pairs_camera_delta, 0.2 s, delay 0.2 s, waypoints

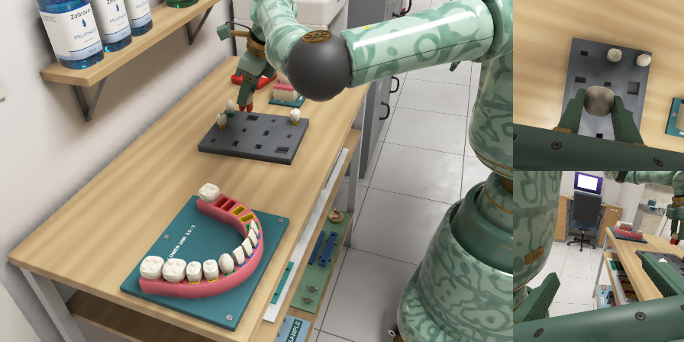R 442 -294 1072, -48 63 -61, -84 -53 11, 110. L -24 -171 971, -27 66 70, 38 -59 71, 34. Camera 589, -7 -79 -61

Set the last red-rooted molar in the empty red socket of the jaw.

R: position x=+1 y=+0 z=+0 rotation rx=+0.0 ry=-0.1 rz=+0.1 | L: position x=-10 y=+92 z=-118 rotation rx=-0.3 ry=+2.1 rz=+1.4 grip=-10
